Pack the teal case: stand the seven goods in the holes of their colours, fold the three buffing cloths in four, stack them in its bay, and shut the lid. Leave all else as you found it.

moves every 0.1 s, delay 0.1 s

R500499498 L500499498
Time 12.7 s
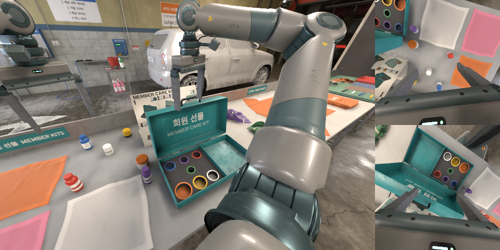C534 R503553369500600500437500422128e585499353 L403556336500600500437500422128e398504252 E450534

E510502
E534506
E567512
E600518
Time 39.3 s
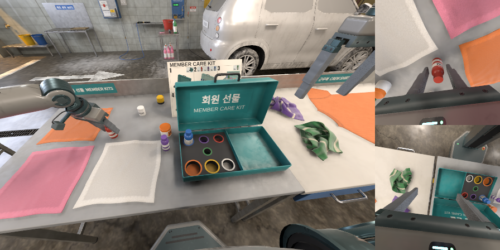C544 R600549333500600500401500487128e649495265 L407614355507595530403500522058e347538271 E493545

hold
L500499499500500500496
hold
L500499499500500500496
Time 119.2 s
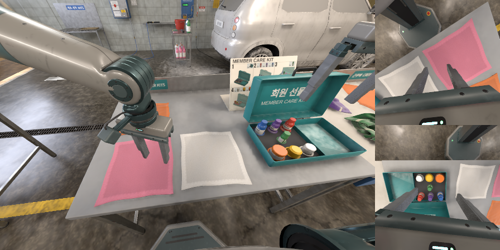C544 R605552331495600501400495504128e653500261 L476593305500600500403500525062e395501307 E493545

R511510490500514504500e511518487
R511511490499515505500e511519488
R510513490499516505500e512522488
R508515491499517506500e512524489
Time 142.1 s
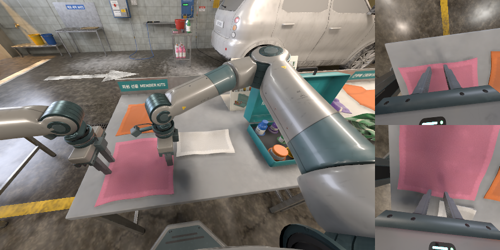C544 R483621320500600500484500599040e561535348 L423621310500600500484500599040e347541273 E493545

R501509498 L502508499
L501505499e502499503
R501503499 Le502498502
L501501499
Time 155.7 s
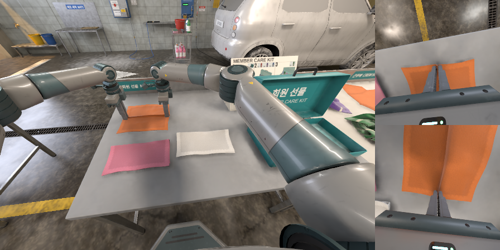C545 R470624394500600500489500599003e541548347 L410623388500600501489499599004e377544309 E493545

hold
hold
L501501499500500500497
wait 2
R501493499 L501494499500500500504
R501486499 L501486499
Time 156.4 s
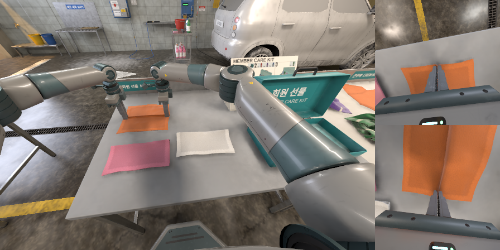C545 R470624394500600500489500599003e541548347 L410623388500600501489499599003e376544309 E493545

R501478499 L501478499
R502473499 L501472499
R502469499 L501469499
R502467500 L501468500
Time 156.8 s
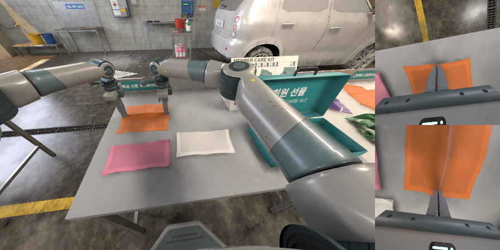C545 R470618394500600500489500599003e542544347 L410618387500600501489499599003e376541308 E493545

R501467501 L501467501
R501467501 L501466501e507485503
R501466501 L501466501e508483503
R501466501 L501465501
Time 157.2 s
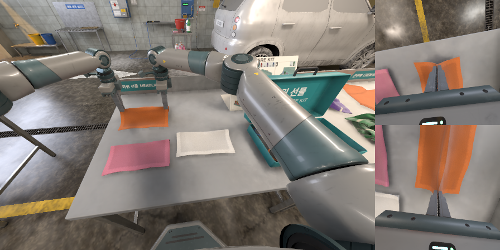C545 R470608394500600500489500599003e541539346 L410608388500600501489499599003e377537308 E493545

R501465501 L501466501
R501467500 L501466502
R501470501 L501470501
R501475500 L501475501
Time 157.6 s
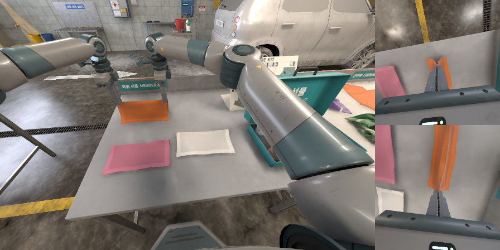C545 R470597395500600500489500599003e540533345 L410597389500600501489499599003e379531308 E493545

R501484500 L500484500
hold
L501496499
hold
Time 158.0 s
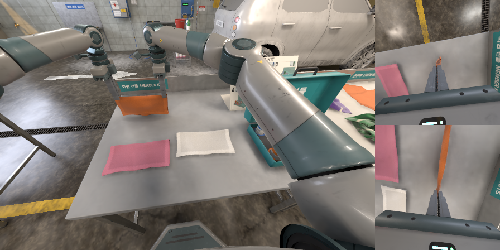C545 R470591396500600500489500599003e538530344 L410591389500600501489499599003e380529309 E493545

hold
hold
hold
R502499498 L501499498
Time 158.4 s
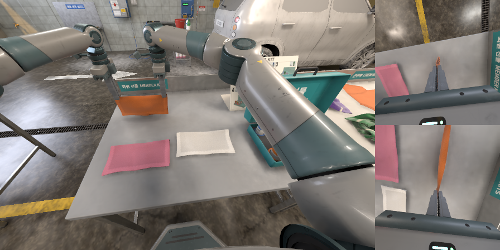C545 R470591396500600500489500599003e538530344 L410590389500600501489499599003e380529309 E493545

hold
hold
hold
hold
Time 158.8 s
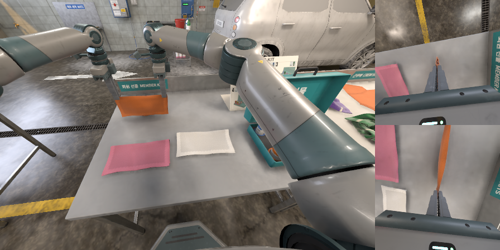C545 R470591396500600500489500599003e539530344 L410590389500600501489499599003e380529309 E493545

hold
hold
hold
R502504493502500500500 L502504494501500500500
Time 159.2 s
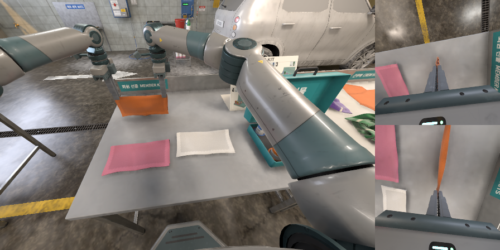C545 R470591396500600500489500599003e539530344 L410590389500600501489499599003e380529309 E493545

R503510488503500501500 L502510488503500500500
R504516482504500501500 L503516482504500500500e482505487
R504519478504500501500e524503504 L504518478505500500500
R504520475504500501500 L504519476504500500500
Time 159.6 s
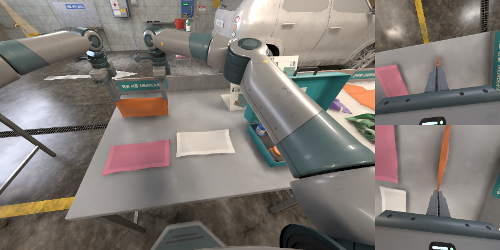C545 R471593393500600503489497599003e543530345 L410593386499600503489497599003e376529306 E493545

R504520474504500501500 L503519475504500500500
R503520474504500501500 L503520474504500500500
R504520475504500500500 L504520474504500500500
R504520474504500500500 L503520474505500501500
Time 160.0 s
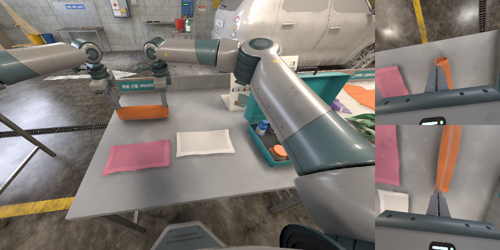C545 R471600385499600508489492599003e551530346 L411600379499600508489492599003e368531299 E493545

R504519474505500500500 L504520474505500501500
R503520474505500501500 L504520474505500501500
R504519474505500501500 L504519475505500500500
R504519476504500501500 L503518476505500500500
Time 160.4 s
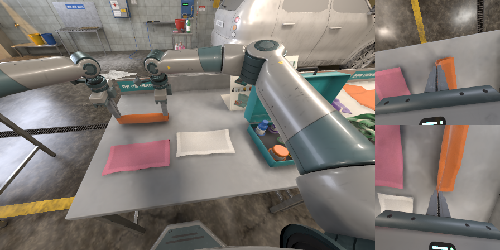C545 R472607377499599514489486598003e556532347 L412607371498599514489486598003e362535293 E493545

R503517476504500501500 L503517477504500500500
R503517478504500500500 L503516477504500500500
R504516478504500500500 L503516478503500500500e491506489
R504516479503500500500 L503515479503500500500
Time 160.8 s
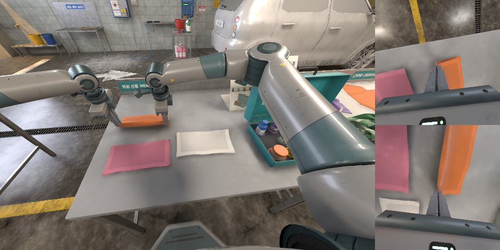C545 R473613370498598519489481598003e558533347 L413613363498598519489481598003e357538288 E493545

R503514479502500501500 L503514480503500501500
R503513481 L503512481
R503511484501500500500 L503510484
R502507489 L502506489
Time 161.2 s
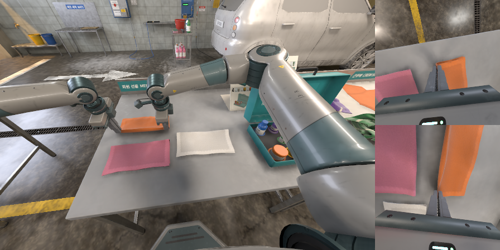C544 R474619362497598522489478597003e559535348 L414619356497597523490477597003e354540284 E493545

R502503494501500500500
hold
hold
L501499499
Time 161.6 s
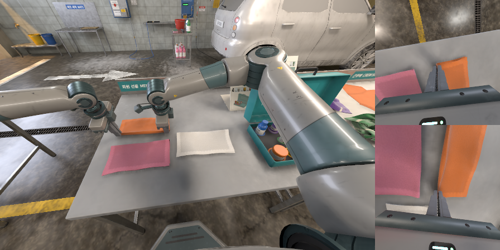C545 R474621361497597523489477597003e559536348 L414621354497597522489477597003e353541283 E493545

L501499499501500500500
hold
hold
hold
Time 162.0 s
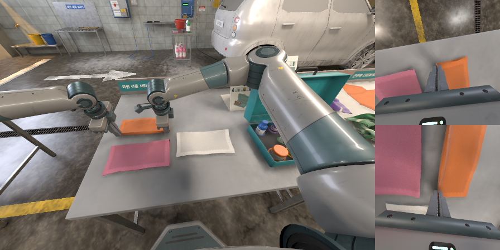C545 R474621361497597523489477597003e559536348 L414621354497597523489477597003e353541283 E493545

hold
hold
R500499500 L500499500
hold
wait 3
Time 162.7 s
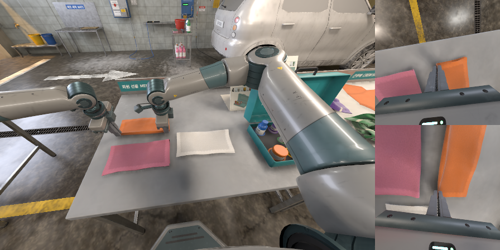C545 R474621361497597523489477597003e559536348 L414621354498597523489477597003e353541283 E493545

R501499499500500500540 L501499499500500500540
R501499499500500500540 L501499499500500500540
R501499499500500500528 L501499499500500500540
hold
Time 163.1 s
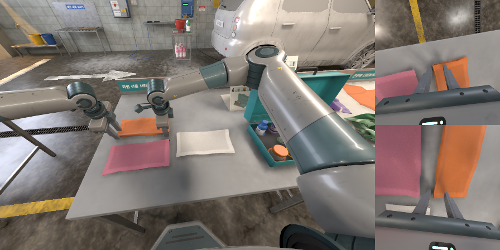C545 R474621361497597523489477597043e559536348 L414621354498597523489477597044e353541283 E493545

hold
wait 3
R501490498 L501496499
R502480497499500500500 L501491499
R505467495498497500500 L502486498499500500500
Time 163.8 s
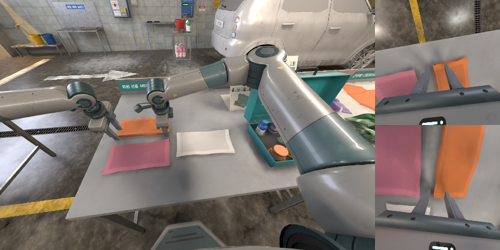C545 R474620361497597523489477597046e559535348 L414620354498597523489477597046e353541283 E493545

R509461492496494499500 L502481496
R514468491496488498500 L501477495498500500500
R520480491497482497500 L500472495498500500500
R523492492497479497500 L495471491497499500500
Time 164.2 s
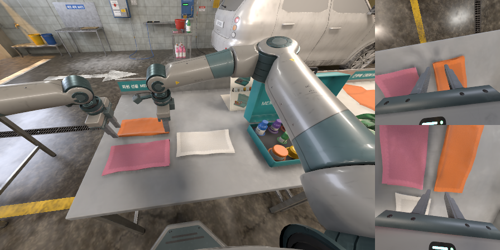C544 R477609359497598519481481596046e562529347 L414614353498598522489478597046e353539282 E493545

R525496492497477498500e526499498 L491471488497497500500
R526498492497477498500 L485473483496496500500
R526498492498476498500 L481476480496495499500
R526498491498476497500 L478478478496495499500e489493478
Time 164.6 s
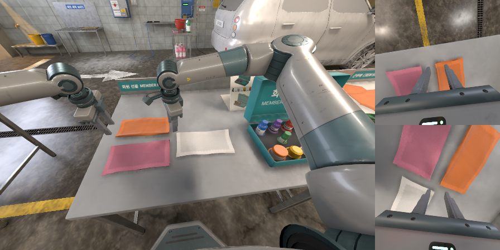C545 R486607356495599514453485587046e573528346 L409604349498598517486482597046e351535277 E493545

R526498492498476497500 L477479477496494499500e489493477
R526498492497477497500 L477479478496494499500
R526498492497477497500 L477480477496494499500
R526498492497477497500 L477480478496495500500
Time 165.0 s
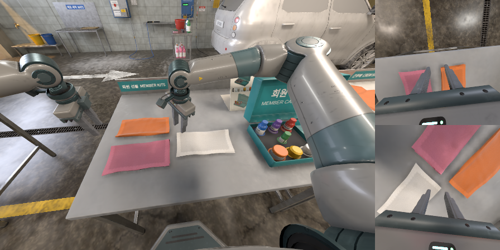C544 R494607354495599510431489571046e582529345 L402598341498599513479487597046e347533269 E493545

R526498492498477497500 L477480478496495500500
R525498492498476497500 L477480478496495500500
R526498492498477497500 L477480478496494499500
R526498491497476497500 L477480478497494499500
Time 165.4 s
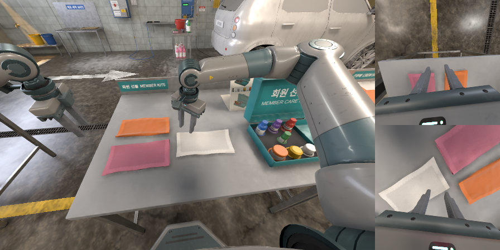C544 R502607352496600507414493550046e590531343 L394592334498600509473491596046e344533261 E493545

R527498492497477497500 L477480477496494499500
R526498492497477497500 L477480477496494500500
R527498492498477497500 L478480478496495500500
R527500492498476497500e519501493 L480482480497495500500
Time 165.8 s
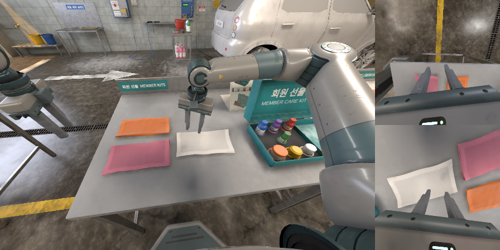C544 R510606350498600503404497529046e595531342 L387586328499600505467495594046e342533255 E493545

R526504492498477498500 L482484482497496500500e497498486
R525511492498478498500 L485486485497496500500
R522517492499480499500 L488488487498497500500
R518518494500484499500 L491491490498497500500
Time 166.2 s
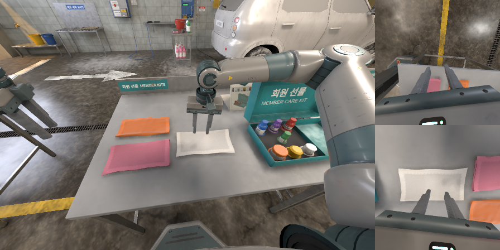C544 R518608347499600501400499503046e602532340 L381581323499600502463498593046e340533250 E493545

R513515495500488500500 L494493493
R508509497 L497496496499499500500
hold
hold
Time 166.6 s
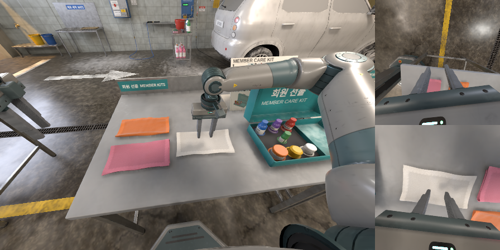C544 R522613346500600500400500490046e606536339 L378579321500600501461499592046e340533247 E493545

hold
hold
R501505499
R501511499
R501518499
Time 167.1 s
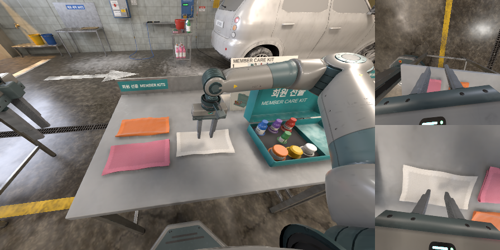C544 R522614346500600500401500490046e607537339 L378579320500600500461500592046e340533247 E493545

R501520499 L501498499
R501519499
R501515498
R501511499
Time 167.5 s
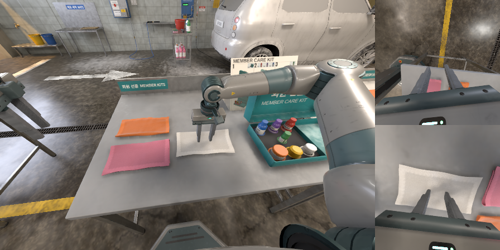C544 R522621346500600500400500490046e606541339 L378579320500600500461500592046e340533247 E493545

R501509499
R501506499
L501499499
hold
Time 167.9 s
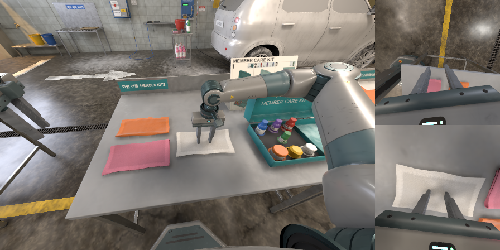C544 R522623346500600500400500490046e606543340 L378579320500600500461500592046e340533247 E493545

hold
R501502499500500500494
hold
R501502499500500500494
hold
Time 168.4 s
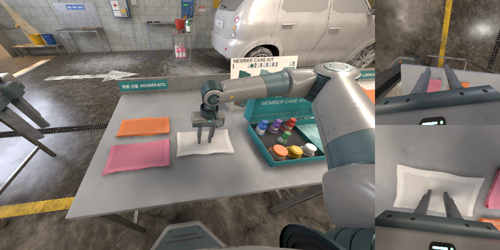C544 R522623346500600500400500490035e606543340 L378579320500600500461500592046e340533247 E493545

R501502499500500500494
hold
R501502499500500500494
hold
